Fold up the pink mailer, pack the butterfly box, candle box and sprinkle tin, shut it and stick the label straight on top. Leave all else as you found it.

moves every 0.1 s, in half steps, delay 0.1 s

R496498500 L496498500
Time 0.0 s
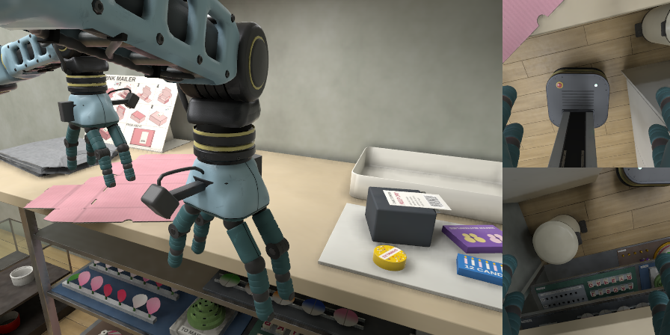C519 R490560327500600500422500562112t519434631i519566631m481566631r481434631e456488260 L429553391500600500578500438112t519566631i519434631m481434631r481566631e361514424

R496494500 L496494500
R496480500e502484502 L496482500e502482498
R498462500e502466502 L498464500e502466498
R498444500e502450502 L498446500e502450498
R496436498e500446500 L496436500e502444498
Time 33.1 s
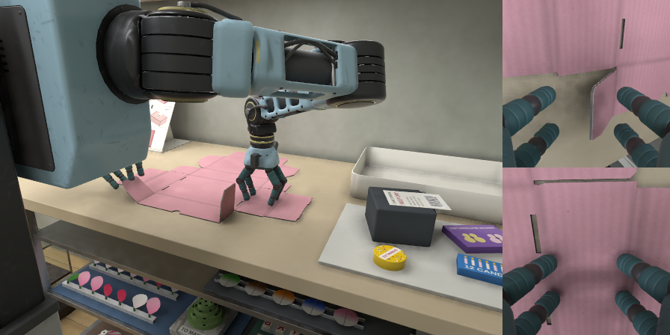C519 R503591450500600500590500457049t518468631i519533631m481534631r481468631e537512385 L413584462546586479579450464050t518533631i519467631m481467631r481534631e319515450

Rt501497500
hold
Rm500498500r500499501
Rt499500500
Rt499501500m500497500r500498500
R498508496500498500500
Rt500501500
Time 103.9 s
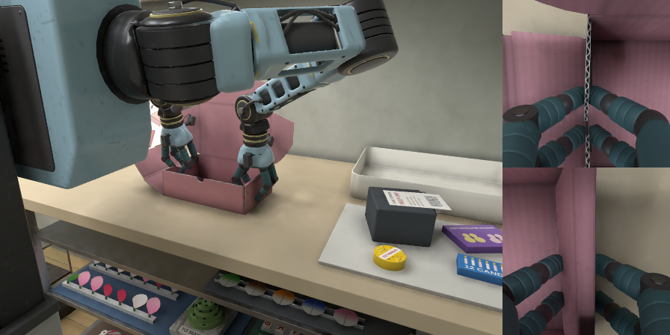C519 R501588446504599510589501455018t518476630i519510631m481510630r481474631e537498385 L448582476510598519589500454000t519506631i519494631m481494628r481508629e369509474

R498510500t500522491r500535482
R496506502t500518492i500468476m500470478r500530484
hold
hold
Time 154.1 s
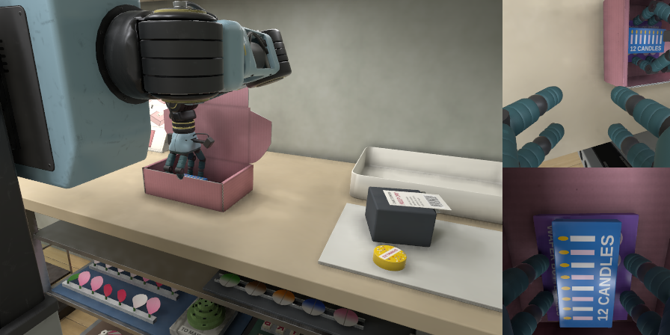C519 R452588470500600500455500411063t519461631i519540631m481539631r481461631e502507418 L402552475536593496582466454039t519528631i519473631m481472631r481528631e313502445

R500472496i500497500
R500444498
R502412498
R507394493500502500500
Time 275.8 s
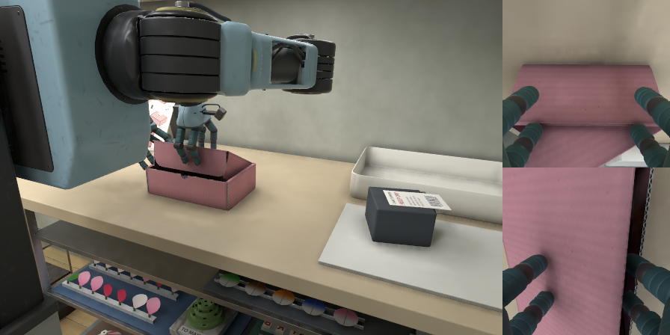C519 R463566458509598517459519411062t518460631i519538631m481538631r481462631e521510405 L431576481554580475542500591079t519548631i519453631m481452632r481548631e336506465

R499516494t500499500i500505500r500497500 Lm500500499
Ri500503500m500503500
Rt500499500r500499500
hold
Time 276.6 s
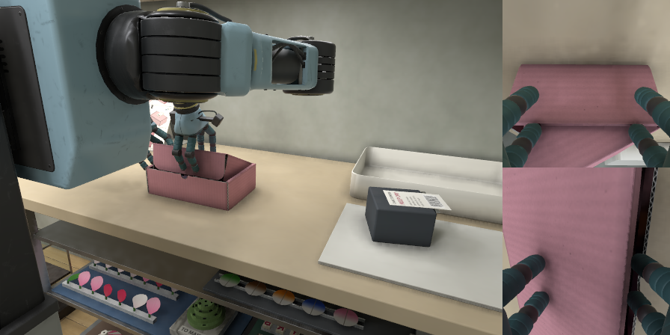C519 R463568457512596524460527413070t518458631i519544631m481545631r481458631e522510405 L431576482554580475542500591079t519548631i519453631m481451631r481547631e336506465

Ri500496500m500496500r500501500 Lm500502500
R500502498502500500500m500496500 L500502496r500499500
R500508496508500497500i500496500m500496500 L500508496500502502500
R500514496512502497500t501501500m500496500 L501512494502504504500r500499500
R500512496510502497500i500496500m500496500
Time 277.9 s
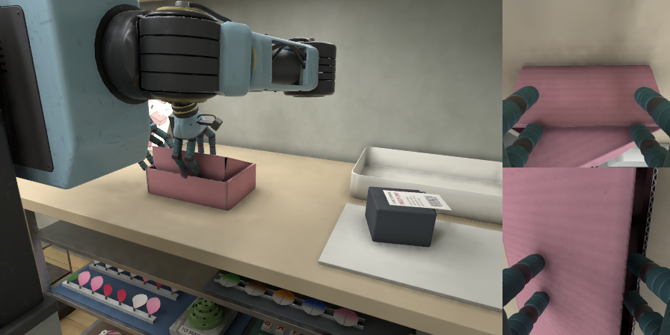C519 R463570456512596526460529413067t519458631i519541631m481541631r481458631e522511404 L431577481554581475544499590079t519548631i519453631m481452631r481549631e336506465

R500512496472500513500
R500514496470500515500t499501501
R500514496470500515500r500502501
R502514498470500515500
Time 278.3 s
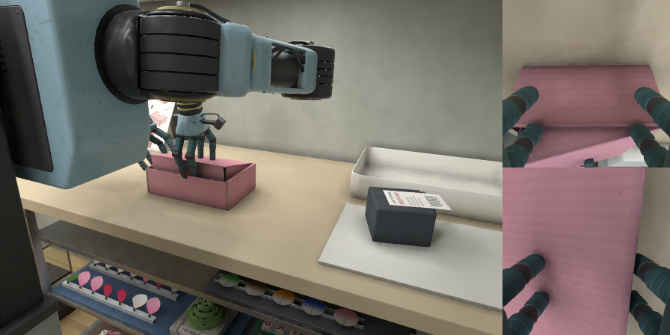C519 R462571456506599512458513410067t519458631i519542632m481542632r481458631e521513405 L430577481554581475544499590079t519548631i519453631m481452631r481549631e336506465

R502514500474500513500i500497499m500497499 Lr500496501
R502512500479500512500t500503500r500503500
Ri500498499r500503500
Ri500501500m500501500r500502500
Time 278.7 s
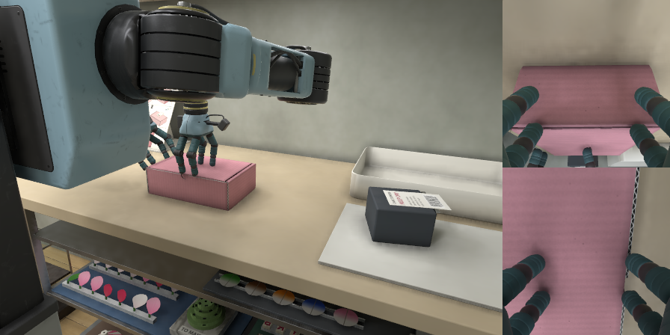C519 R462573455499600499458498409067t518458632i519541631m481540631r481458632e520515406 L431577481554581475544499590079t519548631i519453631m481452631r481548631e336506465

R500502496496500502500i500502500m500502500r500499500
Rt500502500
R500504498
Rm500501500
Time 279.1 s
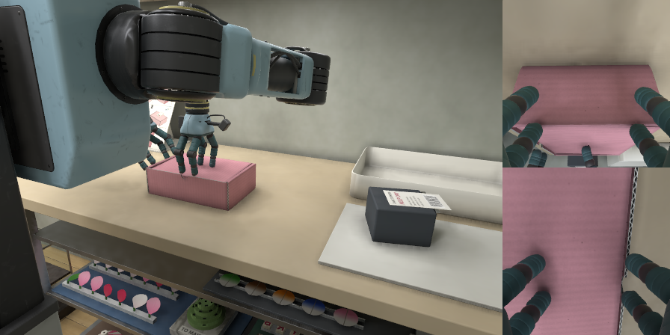C519 R462573455497600495458494409066t518458631i519540631m481540631r481459631e520515406 L431577481554581475544499590079t519548631i519453631m481452631r481548631e336506465

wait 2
R506504501r500499499 L508510499
R513504505r500498499 L516510504m500500499
R529504513 L529510511
R542504519r500499500 L544510517
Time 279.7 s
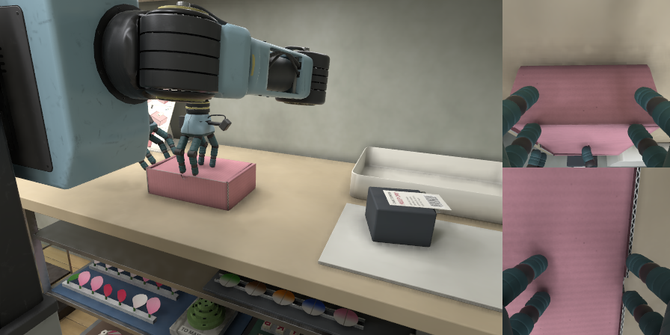C519 R463573456498600494458494409064t518461631i519541631m481541631r481458631e520515406 L431577482554581475543499590079t519548631i519453631m481451631r481546631e337506465

R557504526 L558510524
R565504531t500497499 L565510529r500502500
R569504536 L567510531
R567504535t501495500 L567510531r500505500
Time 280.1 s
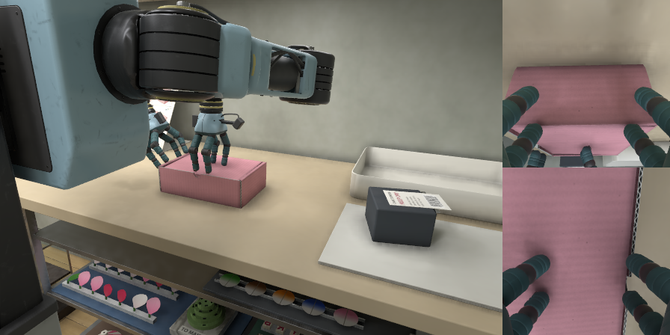C519 R472573460497600494458493409064t518461631i519541631m481541631r481458631e521514405 L440577487554581476544498590079t519548631i519453631m481452630r481543631e344506469

R561504531r500500501 L561510529m500500501r500506501
R553504526r500499501 L554510524r500508501
R540504518t500497500 L540510516r500508501
R529504513t500498500 L529512511r500509500
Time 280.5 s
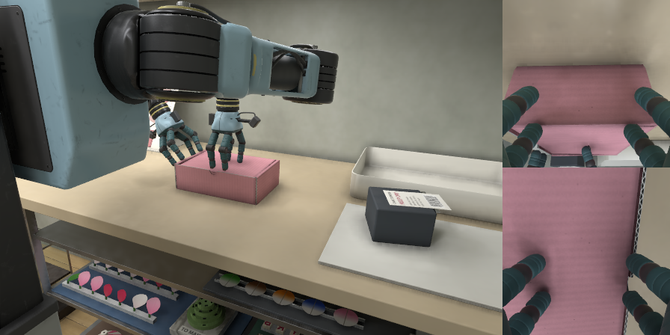C519 R480573465497600494458493409066t519459631i519541631m481541631r481459631e522514404 L449576491554581475544498590079t519548631i519453631m481452631r481543631e355508472

R517504508r500499500 L518512504r500510500
Rr500498500 Lr500511500
Lr500512500
hold
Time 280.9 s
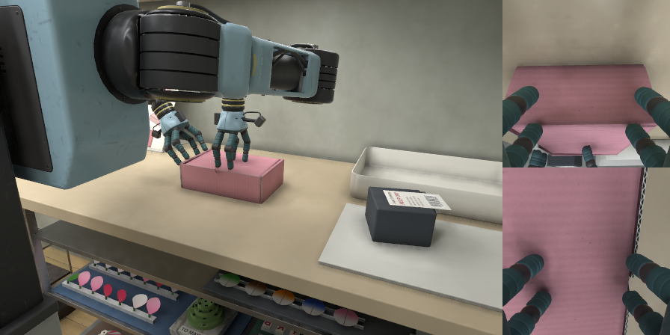C519 R484573467497600494458494409068t519457631i519541631m481541631r481460631e523514403 L452576493554581475544498590079t519548631i519453631m481452631r481545632e358508473

Lr500512499
Rt499500501r500497500 Lr500512499
Rt499504500i500496500m500496500r500502500 L504510498
R502498498t500512500i500488500m500488500r500512500 L504492498r500509499
R502492498t500512500i500488500m500488500r500512500 L504470498
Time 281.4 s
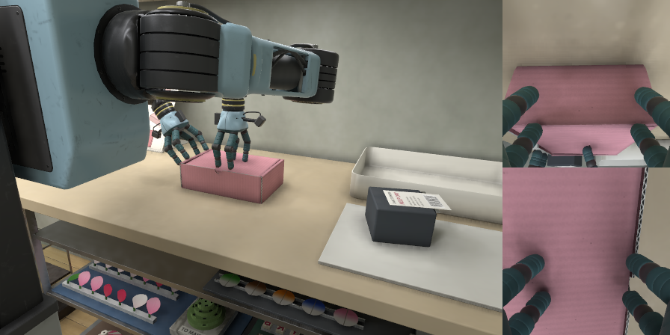C519 R484573467497600494458494409067t519458631i519541631m481541631r481459631e523514403 L452577493554581475544499590079t519548631i519453631m481452631r481549632e358509473

R500478498t500512500i500489500m500488500r500512500 L498446496508512501500r500504499
R498460496t500508499i500487498m500487498r500512498 L489432491520530498500r500495500
R499448488502500500500t500519495i500472491m500472491r500527491 L475440487535554496500r500492500
R504444482t500503499i500496499m500496499r500504499 L469458487547572495500e486474496
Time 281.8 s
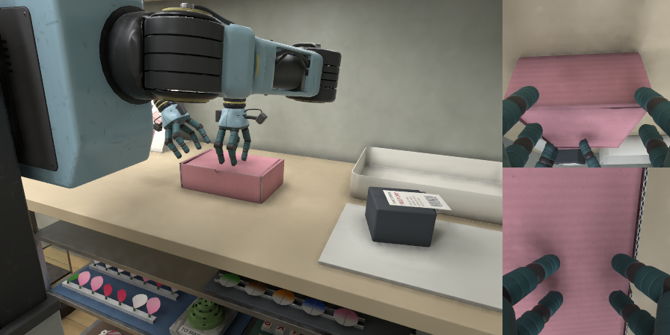C519 R484570467497600494458493410039t518472631i519527631m481527631r481472631e523512403 L452570493552582475549496587079t519548631i519453631m481452631r481556631e357505473

R514448465506500501500t500498501i500506502m500506502r500495502 L465472486553584494500r500495500e486476496
R522452446510500501500 L465476486557590492500e482482496
R530456427514500500500 L465478486557590492500e477484493
R533458415514500500500 L463476486557590492500e469486491
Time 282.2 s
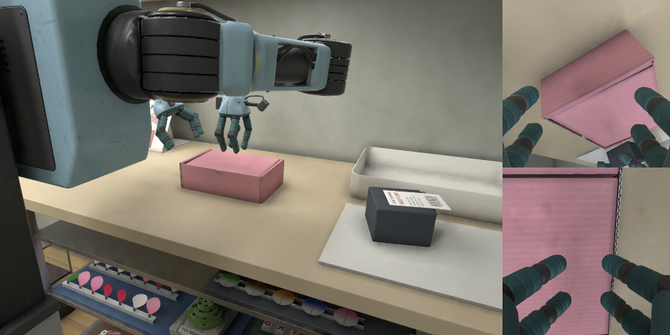C519 R485562464497600496458495409029t519476630i519521630m481521630r481478630e528509399 L447564491545586478577475559079t519548631i519453631m481452631r481549631e353501472

R534462413514500500500 L464478484557590492500e469492491
R533464419512500501500 L464478484557590492500e465492488
R525472436510500501500 L467480486551580493500
R519480454506500501500 L471484491543566495500
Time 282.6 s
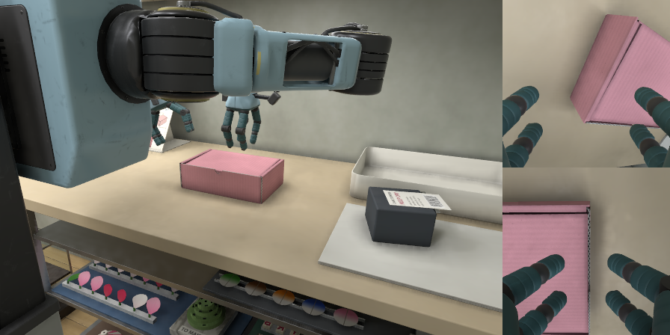C519 R492554449497600507458505409035t518475631i519526631m481525631r481474631e538506384 L440560489539591487591460493079t519548631i519453631m481452631r481548631e347499470

R511488475 L481490494528544497500
hold
R500498496
hold
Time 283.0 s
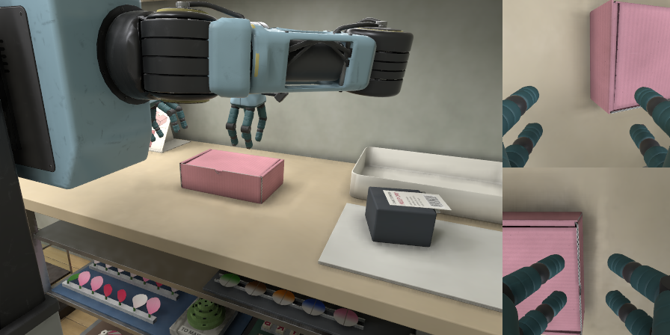C519 R494552444497599510458507410035t518475631i519526631m481526631r481474631e540506377 L436558488538592494583463458079t519548631i519453631m481452631r481548631e343498468

hold
hold
hold
B501499500
B502499500
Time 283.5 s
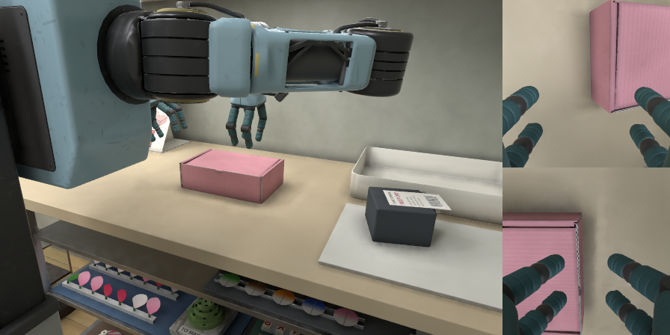C519 R494552444497600509458507410035t518475631i519526631m481526631r481474631e540506377 L436558488538592494583463457079t519548631i519453631m481452631r481548631e343498468

B503498500
B504497500
B505496500
B506496500
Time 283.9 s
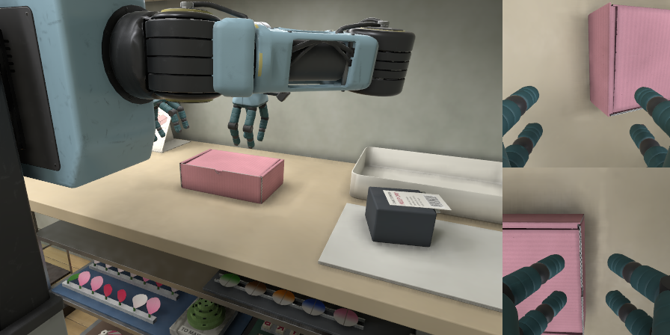C519 R495552444497600509458507410035t518475631i519526631m481526631r481474631e542506378 L437558489538592494583463457079t519548631i519453631m481452631r481548631e344498469

B506496500
B507495499
B508494499
B508494500
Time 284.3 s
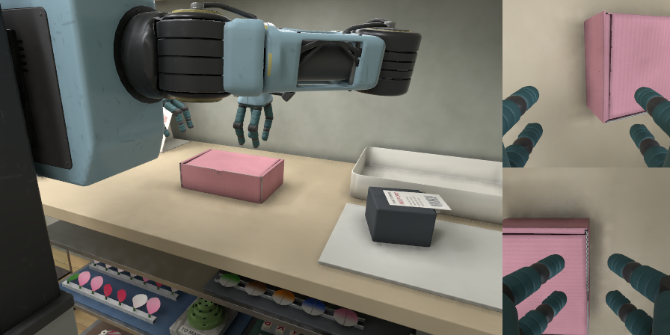C519 R498552446497600509458507410035t518475631i519526631m481526631r481474631e544506379 L440558490538592494583463457079t519548631i519453631m481452631r481548631e347498470

B508494500
B509493500
B509493499
B509494500
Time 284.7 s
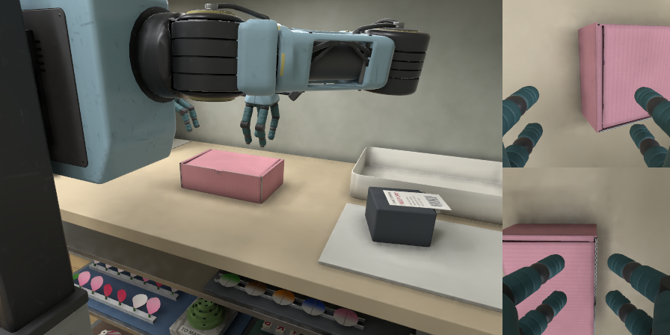C519 R503552448497600509458507410035t518475631i519526631m481526631r481474631e548506381 L445558493538592494583463457079t519548631i519453631m481452631r481548631e351498472

B509494500
B509494500
R498500498 B508494499
B507495499
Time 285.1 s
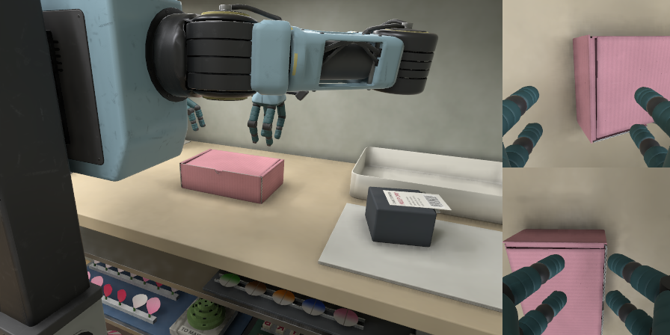C519 R507552450497600509458507410035t518475631i519526631m481526631r481474631e552506383 L449558495538592494583463457079t519548631i519453631m481452631r481548631e355498475

B506495500
B506495500
B505496500
B505497500
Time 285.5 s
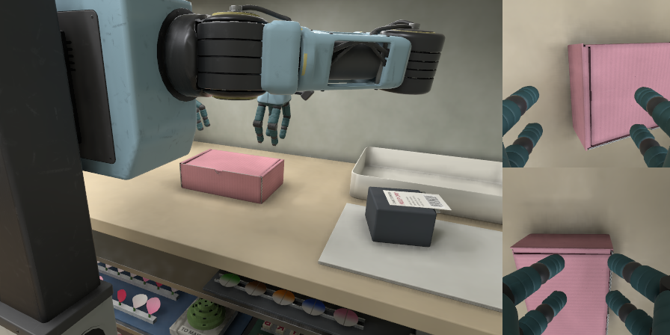C519 R509552451497600509458507410035t518475631i519526631m481526631r481474631e555506385 L452558496538592494582463457079t519548631i519453631m481452631r481548631e358498476

B503498500
B502498500
hold
hold
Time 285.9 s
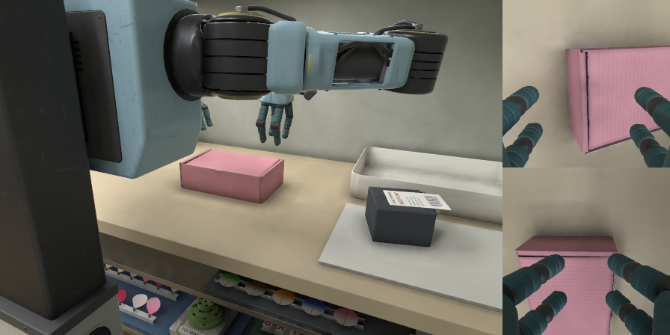C519 R511552452497600509458507410035t518475631i519526631m481526631r481474631e557506385 L453558497538592493582463457079t519548631i519453631m481452631r481548631e360498477

hold
hold
hold
hold
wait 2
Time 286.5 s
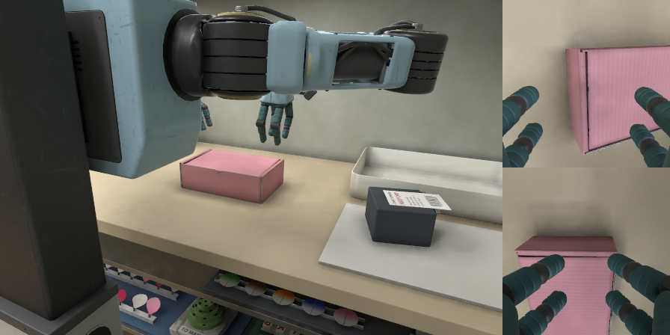C519 R511552452497600509458507410035t518475631i519526631m481526631r481474631e557506385 L453558497538592494582463457079t519548631i519453631m481452631r481548631e360498477

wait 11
R517498488498508502500t500497500i500503500m500503500r500497500 Lt500493500i500507500m500505499r500493500
R541498474494518503500 Lt500487500i500513500m500511499r500487500
R579496454487534507500r500498500 Lt500487500m500511500r500487500
R609496438481548510500 Lt500488500i500512500m500512500r500488500
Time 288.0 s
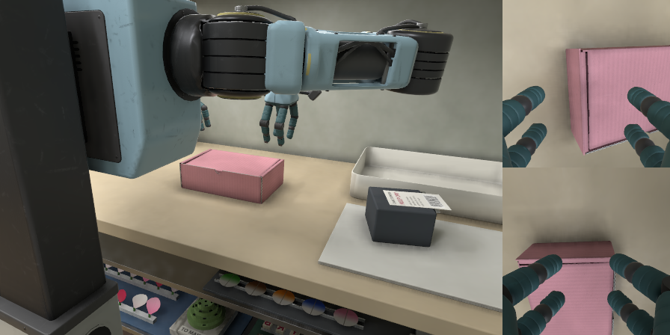C519 R513552451496600508454505411039t518473631i519527631m481527631r481472631e558506383 L453558497538592494582463457068t519542631i519458631m481456631r481543631e360498477

R631494426478556514500 Lt500488500i500512500m500512500r500488500
R639496421478560516500 Lt500488500i500512500m500512500r500488500
R639496421480562516500 Lt500488500i500512500m500512500r500488500
R639498421480562518500 Lt500495500i500505500m500511500r500493500
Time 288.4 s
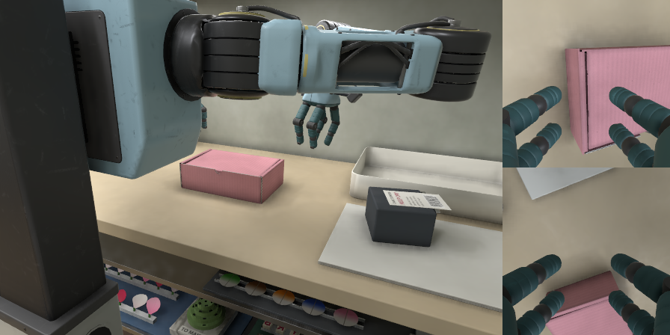C519 R536551438488599498427490432041t518472631i519528631m481528631r481472631e561506367 L453558497538592494582463457035t519525631i519473631m481471631r481527631e360498477

R639502421482562518500 Lt500496500i500505500m500505500r500495500
R640510419484560520500 Li500504500m500505500r500496500
R642516419486560521500 Lt500496499i500507499m500505499r500494499
R640520419487560523500 Lt500499500i500502500m500502500r500498500
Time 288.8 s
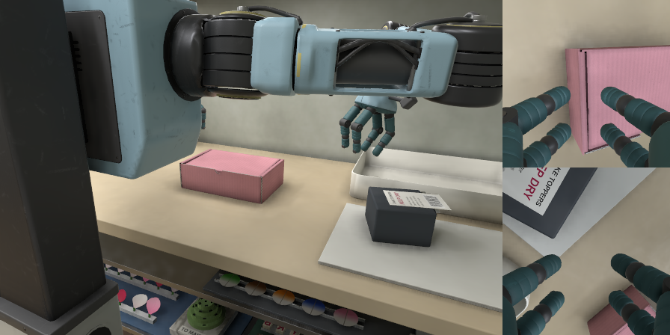C519 R560552425475597495410475463041t518472631i519528631m481528631r481472631e560506354 L453558497538592494582463457023t519519631i519480631m481479631r481520631e360498477

R640524419491562523500
R637526420493562523500
R625532425496556522500
R606542435496550520500
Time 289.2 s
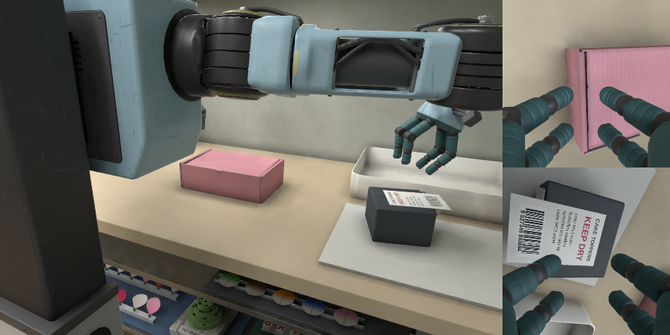C519 R580555414461592500408462494041t518472631i519528631m481528631r481472631e560506349 L453558497538592494582463457021t519519631i519482631m481481631r481519631e360498477

R565562455497534512500
R527580475497520506500
R499580492
R490564497
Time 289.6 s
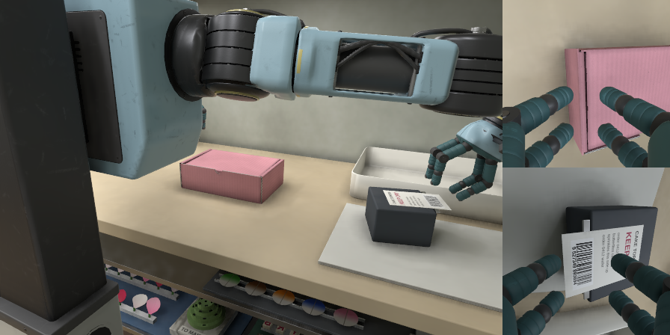C519 R594567405453588508414452516041t518472631i519528631m481528631r481472631e560509352 L454558497538592494583463457021t519519631i519481631m481481631r481519631e360498477

R490536501500502498500
R494516499
hold
hold
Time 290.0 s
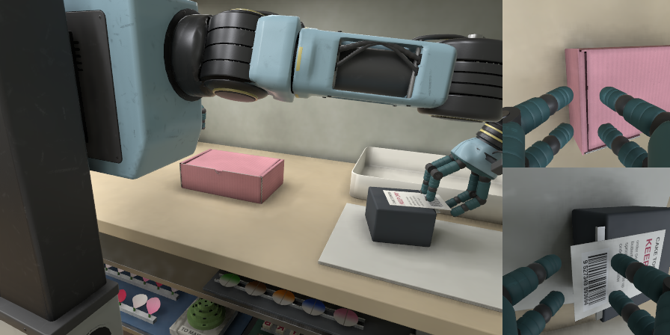C519 R593573405453588509414453517041t518472631i519528631m481528631r481472631e560511352 L454558497538592494583463457021t519519631i519481631m481481631r481519631e360498477

hold
hold
hold
R496496502 L496500500
R494496501 L494500501
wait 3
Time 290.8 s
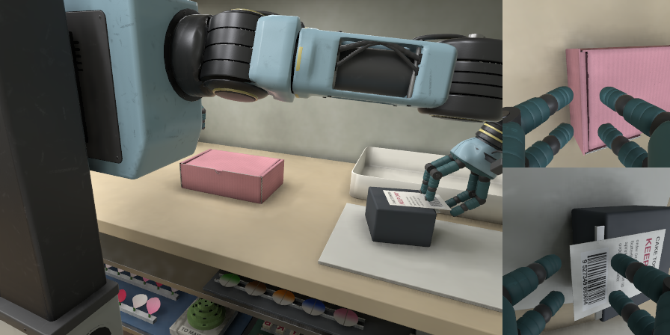C519 R593573405454588509413453517041t518472631i519528631m481528631r481472631e560511352 L453558497538592494582463457021t519519631i519481631m481481631r481519631e360498477

hold
R490500503500498500500t500504500i500495500m500495500r500505500
R481500508500496500500
R473500509t500504500i500495500m500495500r500505500
R471500507t500504500i500495500m500495500r500505500
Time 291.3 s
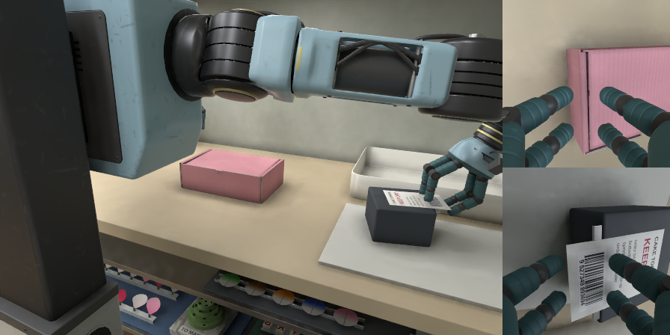C519 R592573406454588508413453516035t518474631i519526631m481525631r481475631e560511352 L453558497538592494583463457021t519519631i519481631m481481631r481519631e360498477

R480494502t500504500i500495500m500495500r500505500
R490488499t500504500i500495500m500495500r500505500
R500486498t500504500i500495500m500495500r500505500
R504486498t500504500i500495500m500495500r500505500
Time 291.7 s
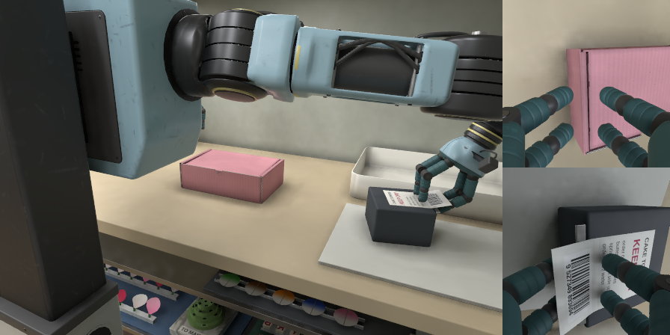C519 R588573407454588508413453515025t518479631i519520631m481520631r481480631e560510350 L453558497538592494583463457021t519519631i519481631m481481631r481519631e360498477

R506488499t500504500i500495500m500495500r500505500
R504488498t500504500i500495500m500495500r500505500
R502490498t500504500i500495500m500495500r500505500
R502490498t500504500i500495500m500495500r500505500
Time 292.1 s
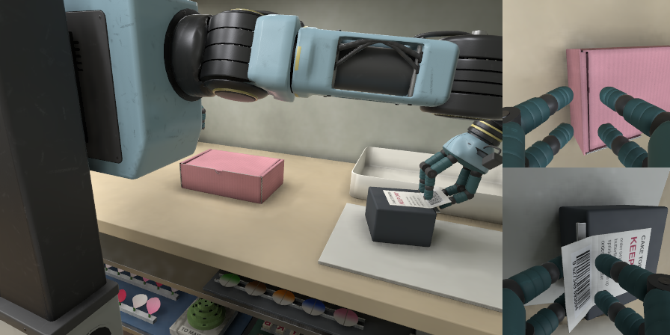C519 R590571406453588508413453515015t518484631i519515631m481514631r481486631e560510350 L453558497538592494583463457021t519519631i519481631m481481631r481519631e360498477

R500490498t500504500i500495500m500495500r500505500
R500490498t500504500i500495500m500495500r500505500
R498490498t500504500i500495500m500495500r500505500
R498490500t500504500i500495500m500495500r500505500
